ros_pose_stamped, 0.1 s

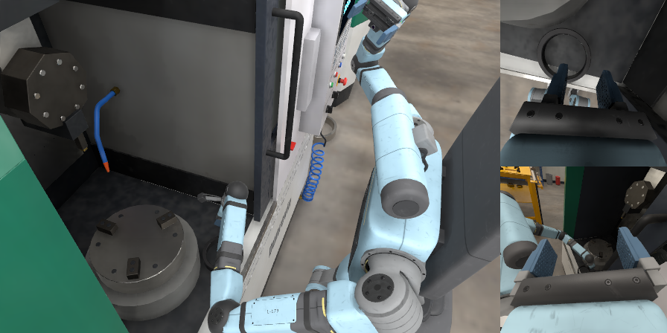R 249 -272 867, 41 91 -7, 86 -35 38, 94. L 586 -15 198, 35 1 -94, 12 -99 3, 46. Camera 193 711 1277, 26 -66 -71, -93 -36 0
right_pose: {position: {x: 0.2489, y: -0.2722, z: 0.8671}, orientation: {x: -0.525, y: -0.510, z: -0.633, w: 0.254}}
right_gripper: {position: 0.0940}
left_pose: {position: {x: 0.5856, y: -0.0149, z: 0.1982}, orientation: {x: 0.982, y: 0.063, z: 0.178, w: 0.004}}
left_gripper: {position: 0.0458}

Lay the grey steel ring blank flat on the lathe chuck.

right_pose: {position: {x: 0.2488, y: -0.2723, z: 0.8670}, orientation: {x: -0.525, y: -0.510, z: -0.633, w: 0.254}}
left_pose: {position: {x: 0.5921, y: -0.0303, z: 0.1534}, orientation: {x: 0.981, y: 0.122, z: 0.154, w: -0.012}}
